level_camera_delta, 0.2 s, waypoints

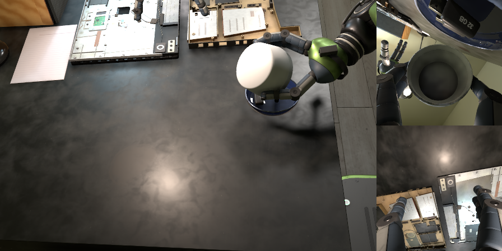R -98 602 876, 0 100 0, -99 0 10, 126, tips 0 -75 146, 12 74 147, -12 74 147. L 87 627 693, -100 10 0, 4 35 -94, 92, tips 0 55 146, 12 -55 147, -12 -53 147. Camera 720, -7 74 66, 100 10 0

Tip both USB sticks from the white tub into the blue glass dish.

R500500499500500500500 L490490495491504494485t500491500i500509500m500506500
